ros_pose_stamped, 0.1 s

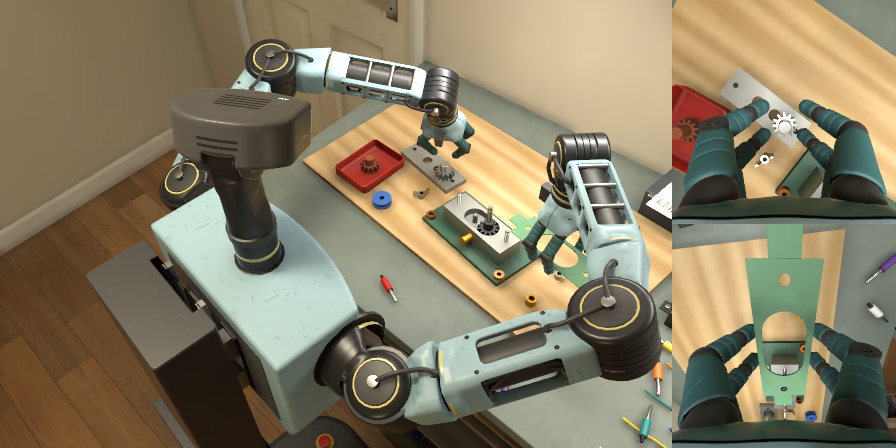R 510 -177 141, 0 0 -100, -100 9 0, 54, tips 19 -34 131, 19 36 131, -19 35 131, -19 -35 131. L 605 174 102, 35 21 -91, 52 -85 0, 30, tips 19 23 131, 19 -23 131, -19 -23 131, -19 23 131. Base. Camera -168 -531 1033, 37 56 -75, 77 -63 -9
right_pose: {position: {x: 0.5095, y: -0.1775, z: 0.1410}, orientation: {x: 0.676, y: -0.737, z: 0.000, w: 0.000}}
right_gripper: {position: 0.0535}
right_thumb: {thumb_x: 0.0185, thumb_y: -0.0342, thumb_z: 0.1308}
right_index: {index_x: 0.0186, index_y: 0.0356, index_z: 0.1314}
right_middle: {middle_x: -0.0186, middle_y: 0.0351, middle_z: 0.1312}
right_ring: {ring_x: -0.0186, ring_y: -0.0349, ring_z: 0.1309}
left_pose: {position: {x: 0.6053, y: 0.1738, z: 0.1019}, orientation: {x: -0.942, y: -0.266, z: -0.199, w: 0.055}}
left_gripper: {position: 0.0298}
left_thumb: {thumb_x: 0.0186, thumb_y: 0.0231, thumb_z: 0.1309}
left_index: {index_x: 0.0186, index_y: -0.0229, index_z: 0.1309}
left_middle: {middle_x: -0.0186, middle_y: -0.0232, middle_z: 0.1311}
left_ring: {ring_x: -0.0186, ring_y: 0.0231, ring_z: 0.1313}
base: {forward: 0.0000, left: 0.0000, turn_left: 0.000}

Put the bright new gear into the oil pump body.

right_pose: {position: {x: 0.5096, y: -0.1773, z: 0.1411}, orientation: {x: 0.676, y: -0.737, z: 0.000, w: 0.000}}
right_gripper: {position: 0.0509}
right_thumb: {thumb_x: 0.0185, thumb_y: -0.0331, thumb_z: 0.1308}
right_index: {index_x: 0.0186, index_y: 0.0344, index_z: 0.1313}
right_middle: {middle_x: -0.0186, middle_y: 0.0338, middle_z: 0.1311}
right_ring: {ring_x: -0.0186, ring_y: -0.0335, ring_z: 0.1308}
left_pose: {position: {x: 0.6054, y: 0.1752, z: 0.0998}, orientation: {x: -0.936, y: -0.328, z: -0.124, w: 0.041}}
left_gripper: {position: 0.0296}
left_index: {index_x: 0.0186, index_y: -0.0224, index_z: 0.1315}
left_middle: {middle_x: -0.0186, middle_y: -0.0225, middle_z: 0.1311}
left_ring: {ring_x: -0.0186, ring_y: 0.0230, ring_z: 0.1312}
base: {forward: 0.0000, left: -0.0001, turn_left: -0.001}
